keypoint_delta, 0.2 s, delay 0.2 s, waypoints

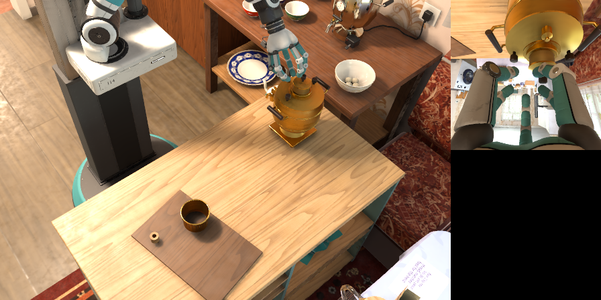R 244 1071 1130, 39 74 -55, 83 -54 -13, 49, tips 0 -33 147, 31 -10 147, 19 26 146, -19 26 146, -30 -10 146. Base. Camera 1373, 2 80 60, 100 -2 0

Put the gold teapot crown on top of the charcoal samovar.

R446525432457516501512480477t500482500i518494500m511516500r489516500l482494500 B500500500
